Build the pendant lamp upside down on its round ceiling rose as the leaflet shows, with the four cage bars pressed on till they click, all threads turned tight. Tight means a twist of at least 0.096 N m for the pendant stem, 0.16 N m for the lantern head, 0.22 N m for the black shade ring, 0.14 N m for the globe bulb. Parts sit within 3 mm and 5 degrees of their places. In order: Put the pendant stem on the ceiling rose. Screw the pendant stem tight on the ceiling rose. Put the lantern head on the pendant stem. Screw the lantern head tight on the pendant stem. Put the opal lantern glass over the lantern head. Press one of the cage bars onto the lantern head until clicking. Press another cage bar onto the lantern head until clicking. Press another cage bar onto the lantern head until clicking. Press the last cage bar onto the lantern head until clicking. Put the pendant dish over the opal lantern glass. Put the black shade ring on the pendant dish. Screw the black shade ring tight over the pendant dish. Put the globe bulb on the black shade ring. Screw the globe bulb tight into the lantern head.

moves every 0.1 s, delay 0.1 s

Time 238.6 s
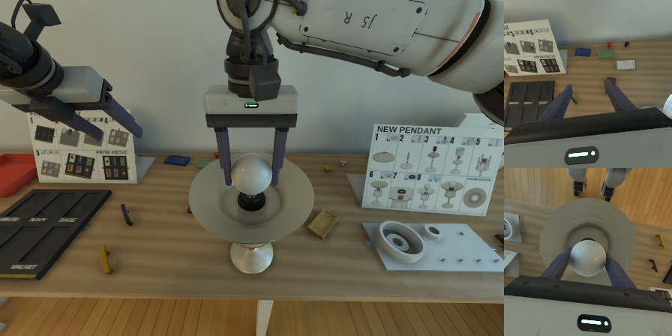C539 R502564318500600500402500520079e573510296 L424553347494582557600500510079e376518258 E500539

R500503500500555500500e501489495
R500503500500555500500
R500503500500554500500
R500503500500554500500
R500503500500555500500e500488493
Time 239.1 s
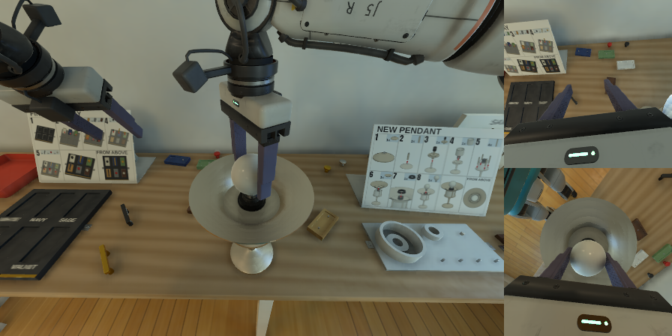C539 R502564318500600500458500591079e573505294 L424553347494582557600500510079e376518258 E500539

R500503500500555500500
R501503500500555500500
R501503500500555500500
R500503500500555500500e497486491
R500503500500554500500
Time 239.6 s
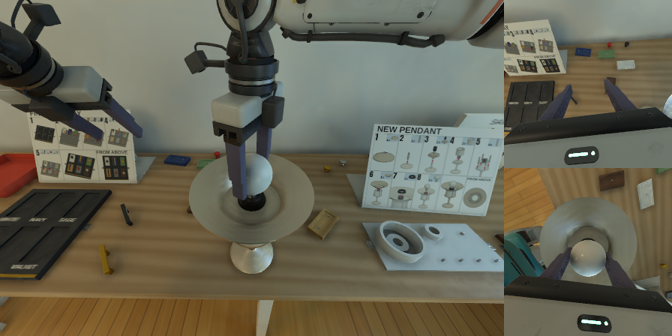C539 R502564318500600500558500582079e572499290 L424553347494582557600500510079e376517258 E500539

R500503500500554500500
R500503500500555500500
R500503499500555500500
R500502499500555500500e493485489
R500502500500555500500
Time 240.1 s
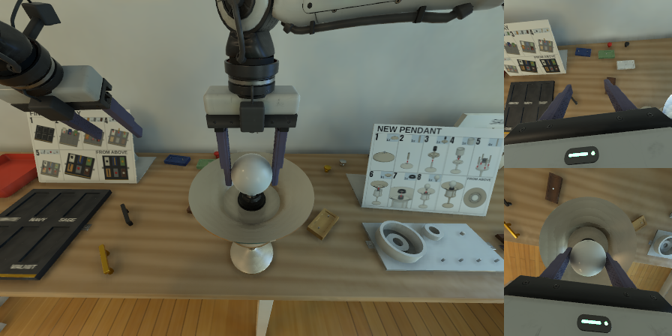C539 R502564318500600500600500492079e570492285 L424553347494582557600500510079e376517258 E500539

R500502500500555500500
R500502500500554500500
R500502500500554500500e488485486
R500502500500555500500
R500502500500555500500
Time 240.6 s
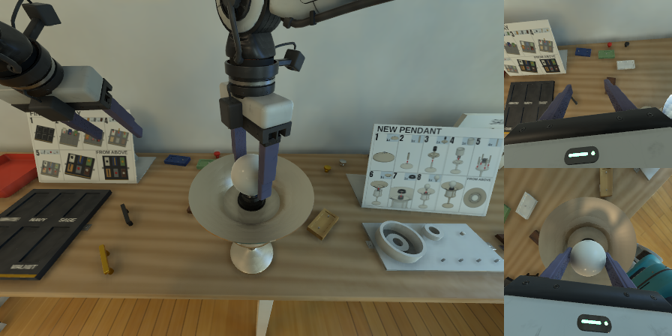C539 R502564318500600500543500410079e565484279 L424553347494582557600500510079e376517258 E500539

R500501500500555500500
R500500500500551499500
R500499500500531499500
R500499500500511500500
hold
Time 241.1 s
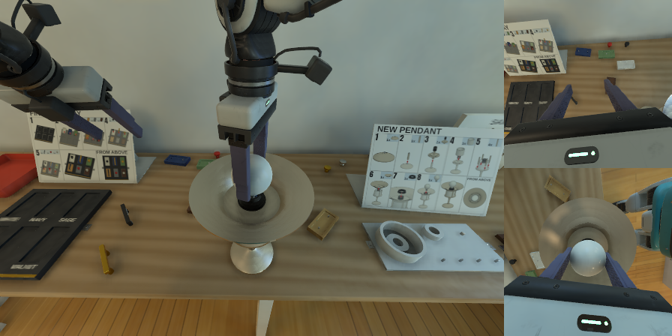C539 R502564318500600500465500406079e559478272 L424553347494582557599500510079e376517258 E500539

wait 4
R500498500
hold
hold
R500498500500500500514
hold
hold
hold
R500501499500488500500
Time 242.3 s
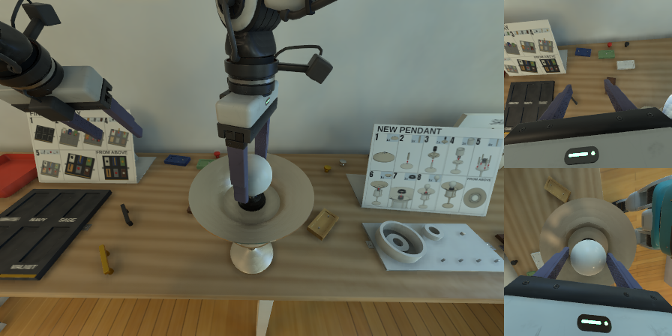C539 R502564318500600500464500407093e559478272 L424553347494582557600500510079e376517258 E500539

R500501500500467500500
R500501500500453500500
R501500500500450500500
R500500500500449500500
R500500500500449500500
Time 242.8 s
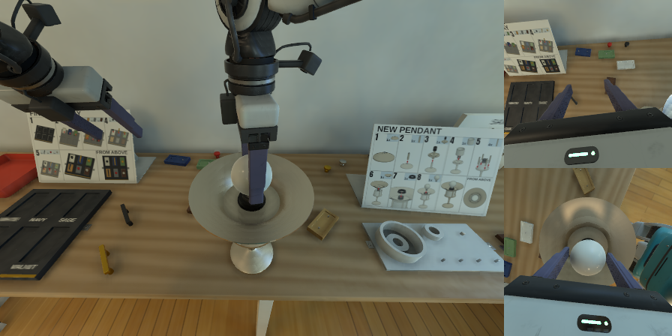C539 R502564318500600500525500403093e564482276 L424553347494582557600500510079e376517258 E500539

R500500500500449500500e508511510
R500501500500449500500
R500500500500449500500
R500500500500449500500
R500500500500449500500
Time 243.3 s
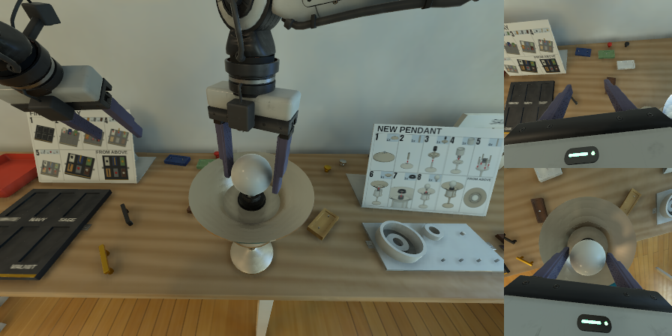C539 R502564318500600500594500466093e569489283 L424553347494582557600500510079e376517258 E500539

R500501500500449500500
R500500500500449500500e504510508
R500500500500449500500
R500500499500461500500
R500501500500482500500
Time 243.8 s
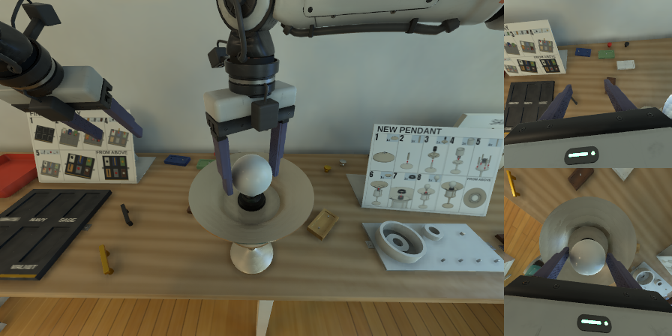C539 R502564318500600500581500559093e571496288 L424553347494582557600500510079e376517258 E500539

R500500500
R500500500500500500500
hold
R500500500
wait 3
R500501500
hold
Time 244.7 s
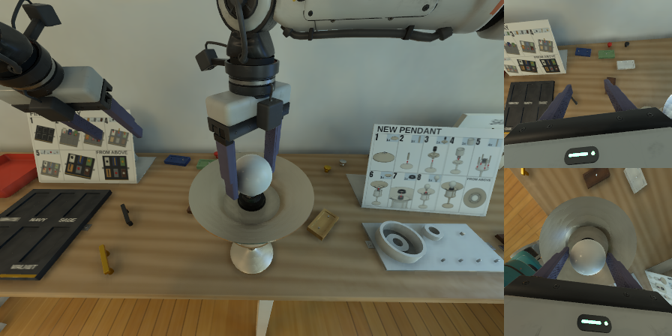C539 R502564318500600500570500571093e572497289 L424553347494582557600500510079e376518258 E500539

hold
hold
R499500500
R499500500500500500481
hold
hold
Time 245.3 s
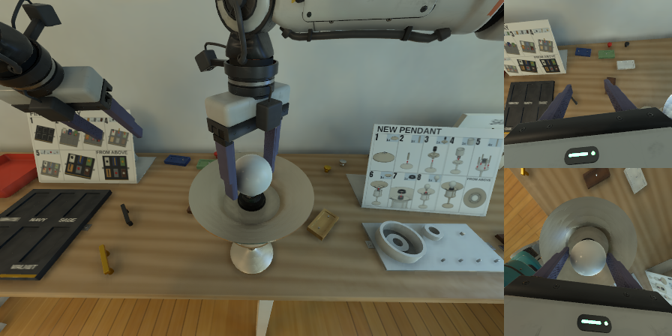C539 R502564318500600500570500571093e572497289 L424553347494582557600500510079e376518258 E500539

hold
hold
hold
R500501500500503500500
R500503500500520500500
